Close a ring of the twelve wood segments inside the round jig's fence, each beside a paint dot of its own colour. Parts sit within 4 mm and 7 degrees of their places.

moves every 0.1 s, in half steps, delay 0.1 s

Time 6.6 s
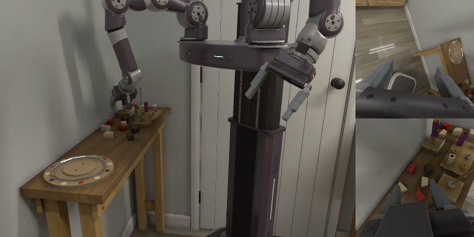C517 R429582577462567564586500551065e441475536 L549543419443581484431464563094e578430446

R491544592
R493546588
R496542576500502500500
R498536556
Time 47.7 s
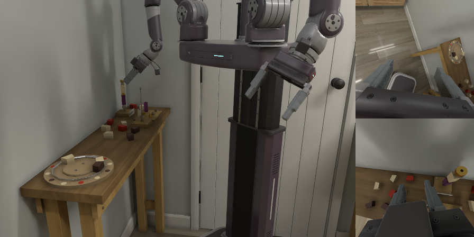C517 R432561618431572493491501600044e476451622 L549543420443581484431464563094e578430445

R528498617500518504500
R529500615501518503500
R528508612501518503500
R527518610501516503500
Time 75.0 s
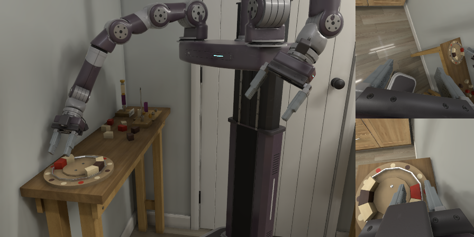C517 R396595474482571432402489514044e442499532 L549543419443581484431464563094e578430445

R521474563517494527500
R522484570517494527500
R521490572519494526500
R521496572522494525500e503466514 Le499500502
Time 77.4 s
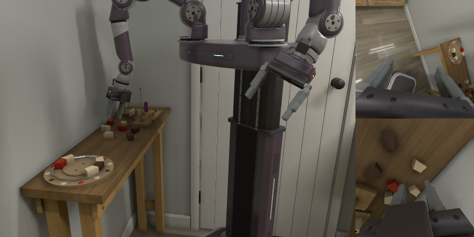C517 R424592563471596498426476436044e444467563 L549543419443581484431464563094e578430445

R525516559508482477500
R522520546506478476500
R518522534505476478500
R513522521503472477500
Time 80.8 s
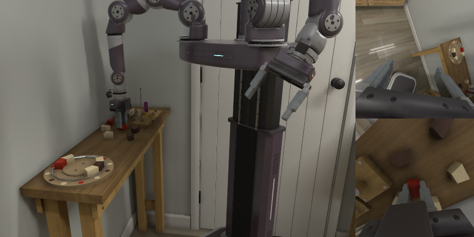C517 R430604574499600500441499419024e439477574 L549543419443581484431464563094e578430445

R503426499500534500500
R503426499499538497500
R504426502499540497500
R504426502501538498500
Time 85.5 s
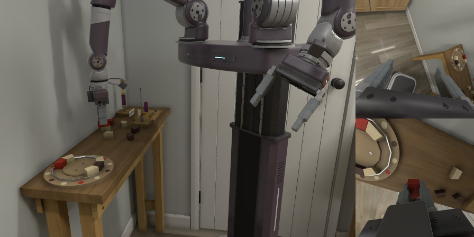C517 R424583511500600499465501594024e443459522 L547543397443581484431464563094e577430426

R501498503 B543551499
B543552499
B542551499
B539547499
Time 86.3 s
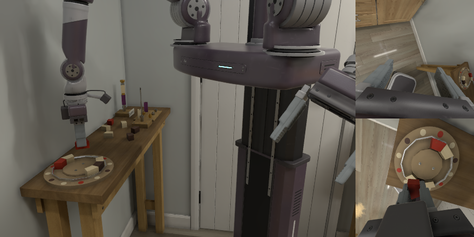C517 R420583460500600500466500594024e439459471 L543543345443581485431464563094e572430374

B510512499
hold
hold
hold
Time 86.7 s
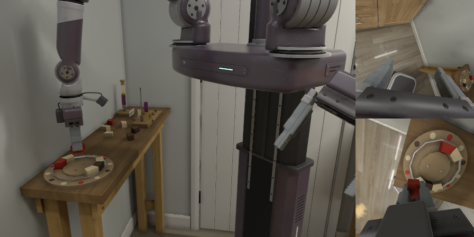C517 R419583455500600499466500594024e438459463 L542543340443581485432464563094e571429366

hold
hold
hold
hold
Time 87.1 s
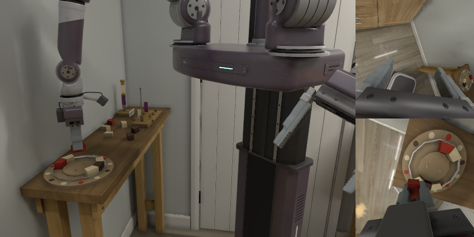C517 R419583455500600499466500594024e438459463 L542543340443581485432464563094e571430366

hold
hold
R501520503
R500544500
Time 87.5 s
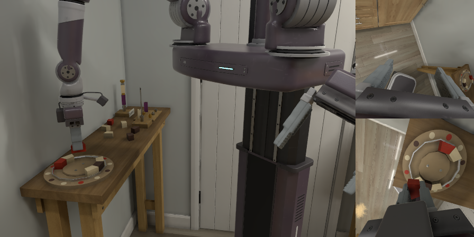C517 R419584455500600499466500594024e438459463 L542543340443581485432464563094e571430366

R498554499
R500552500
R501544503
R501532503
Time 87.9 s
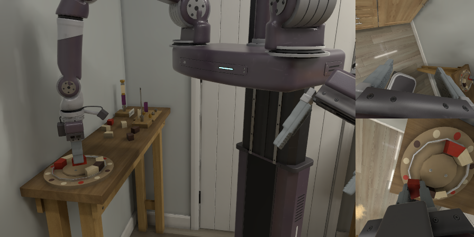C517 R419596455500600500466500594024e436471462 L542543340443581485432464563094e571430366

R501514503
hold
hold
hold
R496512500
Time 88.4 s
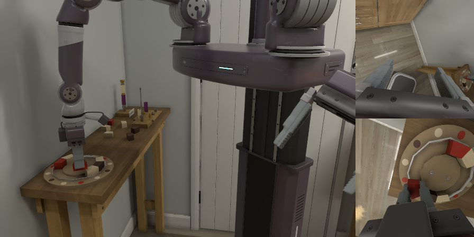C517 R419598455500600499466500594024e435473462 L542543340443581485432464563094e571430366

R494524499
R497528503
R499526506500500500500
R501522507
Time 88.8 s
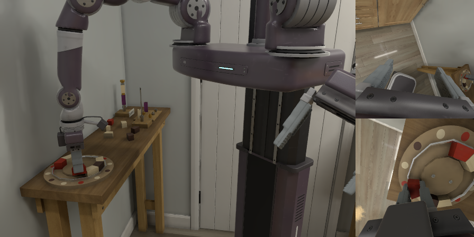C517 R418603455500600500466500594024e435477462 L542543340443581485432464563094e571430366

R502516505
R501508503
hold
R502500501
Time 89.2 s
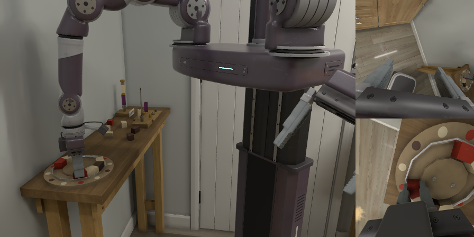C517 R418606456500600500466500594024e434481462 L542543340443581485432464563094e571430366

hold
hold
hold
R501498503500500500510
R501498503500500500509
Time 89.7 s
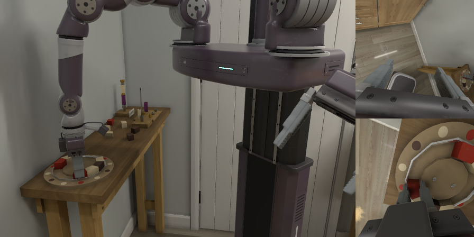C517 R418607456500600500466500594024e434481462 L542543340443581485432464563094e571430366

hold
hold
hold
hold
R502466505498508504514
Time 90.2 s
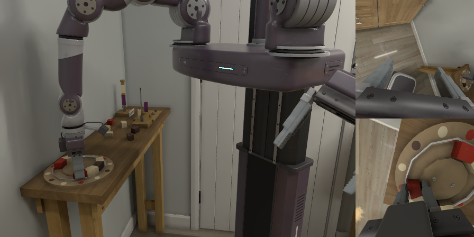C517 R418606456500600500466500594033e434481462 L542543340443581485432464563094e571430366

R505434513497518507500
R515428541495526511500
R527442570496530515500
R534464593497534516500
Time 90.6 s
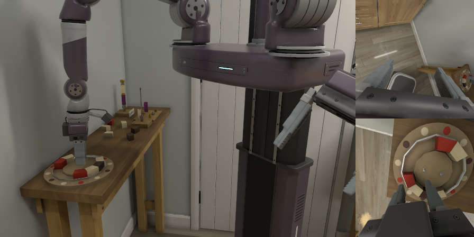C517 R420594464491600498482500598047e436467469 L542543340443581485432464563094e571430366

R538484603497536516500
R539496608499536517500
R536500609501536518500
R533500610502536516500e503512595
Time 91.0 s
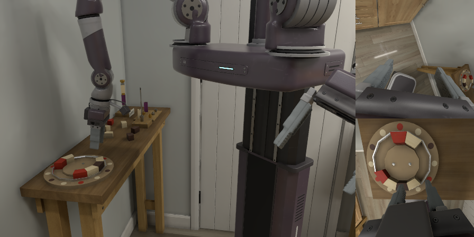C517 R427592483481598500505501600047e436465481 L542543340443581485432464563094e571430366

R530498613504536517500e509514602
R525498615506536518500e519516604
R519498617506536518500e528516603
R512498618508536517500e531514600
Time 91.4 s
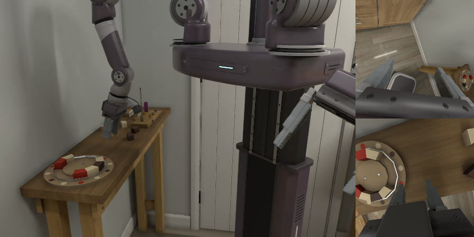C517 R432592507470595508530502595047e439468503 L542543340443581485432464563094e571430366

R507498621508538517500
R503498621511538515500
R498498621512536514500
R492498621512536514500
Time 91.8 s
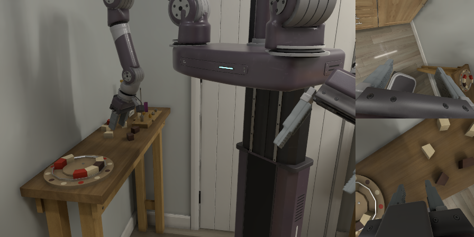C517 R433591532463590522554501584047e446470523 L542543341443581485432464563094e571430366

R489496622513536514500
R487496621514536513500
R487496621515536511500
R485496622515538511500
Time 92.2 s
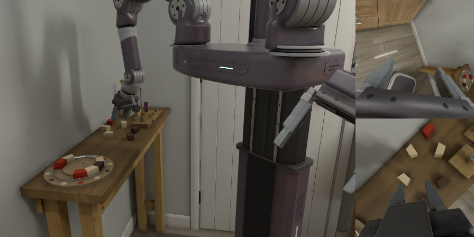C517 R431591557462584539573501568047e453473534 L542543341443581485432464563094e571430366

R486498618515538511500
R488510608516536509500
R490520594517536507500
R497530564517536507500
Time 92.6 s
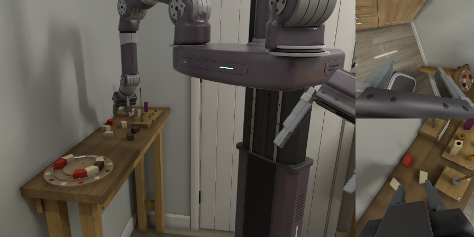C517 R428593581469577556588501547047e455478540 L542543341443581485432464563094e571430366

R500532535517534505500
R502520512512522503500
hold
hold
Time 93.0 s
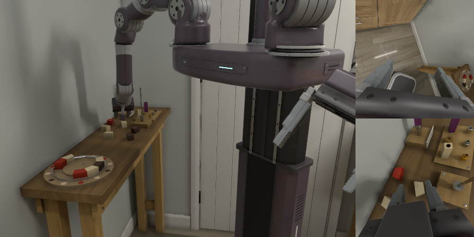C517 R428598588479570568596501529047e452489538 L542543341443581485432464563094e571430366

hold
hold
hold
hold
R499500497
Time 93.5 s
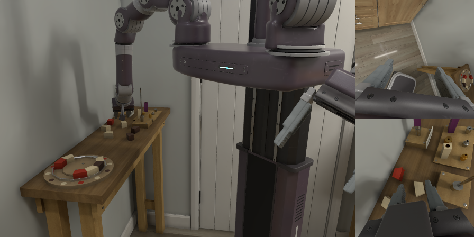C517 R428598588479570568596501529047e452489538 L542543341443581485432464563094e571430366

L501500498
hold
hold
R500514511502500501500
R500530520
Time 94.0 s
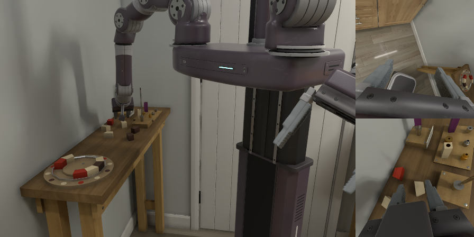C517 R428598587479570568596501529047e452490538 L542543341443581485432464563094e571430366

R500536520503498499500
R500532515
R501524507
R500514500
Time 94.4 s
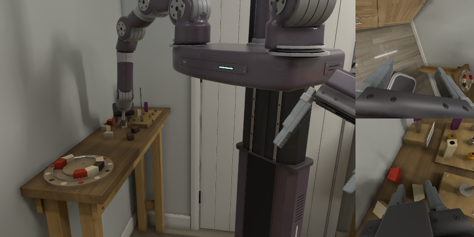C517 R428605591478569569595500530047e453498539 L542543341443581485432464563094e571430366

hold
R501500498
R501498498500500500460
R501498498500500500460
